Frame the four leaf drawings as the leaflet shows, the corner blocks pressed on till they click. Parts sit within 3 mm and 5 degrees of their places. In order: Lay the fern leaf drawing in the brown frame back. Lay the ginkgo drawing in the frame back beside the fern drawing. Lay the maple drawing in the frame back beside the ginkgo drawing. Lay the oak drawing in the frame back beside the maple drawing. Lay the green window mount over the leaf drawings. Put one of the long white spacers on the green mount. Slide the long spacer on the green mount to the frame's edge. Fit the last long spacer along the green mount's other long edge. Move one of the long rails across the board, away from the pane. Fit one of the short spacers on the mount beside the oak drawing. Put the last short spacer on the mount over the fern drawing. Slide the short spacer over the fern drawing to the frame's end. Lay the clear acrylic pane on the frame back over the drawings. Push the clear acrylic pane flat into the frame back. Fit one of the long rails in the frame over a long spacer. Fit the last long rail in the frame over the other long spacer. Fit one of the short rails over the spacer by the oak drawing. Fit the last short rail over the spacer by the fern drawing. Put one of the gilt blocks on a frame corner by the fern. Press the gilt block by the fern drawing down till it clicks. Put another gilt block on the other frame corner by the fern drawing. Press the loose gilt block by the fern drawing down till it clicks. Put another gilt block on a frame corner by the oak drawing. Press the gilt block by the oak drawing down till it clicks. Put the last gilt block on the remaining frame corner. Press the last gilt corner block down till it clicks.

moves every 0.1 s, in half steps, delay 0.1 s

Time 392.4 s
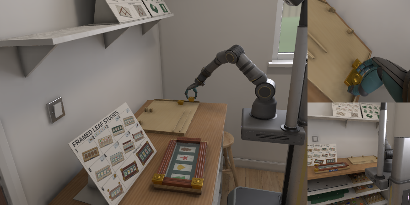C521 R555657675500600500406500534039t512513604i518564605m503564605e608570608

R490488405500472500500
R488486384500464500500
R488484370500460500500e534462450
R489482364500458500500
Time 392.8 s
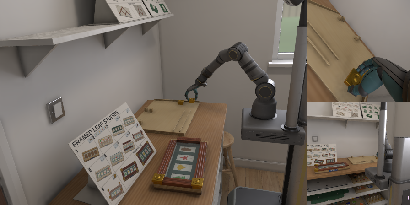C521 R553655662500600500402500522039t512513604i518564605m503564605e612565603

R488482361498458499500t503521495i499486497
R488482361498458499500
R487484363498456499500
R487484363498456499500
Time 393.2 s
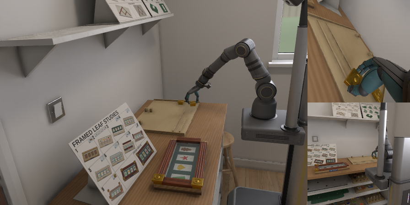C521 R551652640500600500400500498039t513513604i518564605m503564605e619559595

R488484361498456499500
R490484362498456499500
R491486363500456500500
R494488362500456500500t500521496
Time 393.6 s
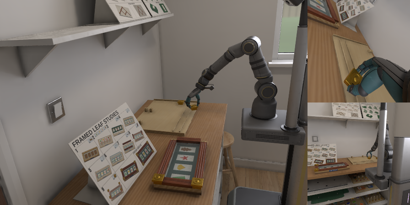C521 R549650616500600500404500473039t514513604i518564605m503564605e625556590

R494490362500454500500
R497492361498454499500
R499494362498452499500
R500494363498452499500
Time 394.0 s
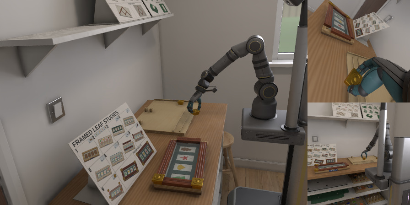C521 R549648593500600501414501449039t513513604i518564605m503564605e628555587

R501494361498452499500
R503496362497452501500
R503498362497450501500
R505498363499450502500
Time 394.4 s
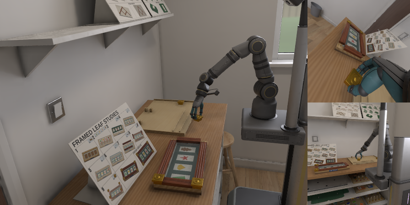C521 R549647570500600501431501427039t513512604i518564605m503564605e628555584

R506498361500450500500
R505500363500450500500e466514465
R507508369498452499500
R506516384498458499500
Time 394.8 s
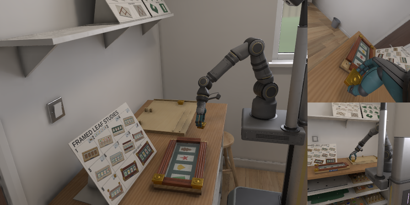C521 R550647546500600501455501411039t513512604i518564605m503564605e623556579

R505530420497472501500
R503540459497484501500
R500534487
hold
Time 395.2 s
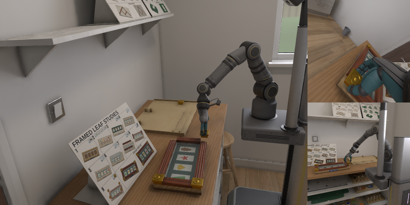C521 R551651530500600500474500404039t513512604i518564605m503564605e616560574

hold
R501500503
hold
hold
hold
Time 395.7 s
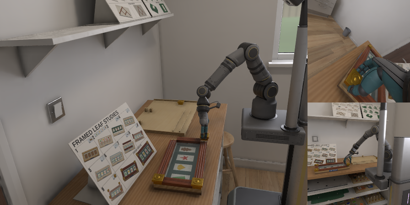C521 R551654530500600500474500403039t513512604i518564605m503564605e615561574

hold
hold
hold
hold
R500498504
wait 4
R499502502
R499504502
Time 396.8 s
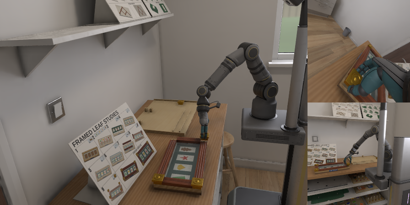C521 R551654530500600500474500403039t513512604i518564605m503564605e615561574

R499508502
R499512502
R499512502
R497508501
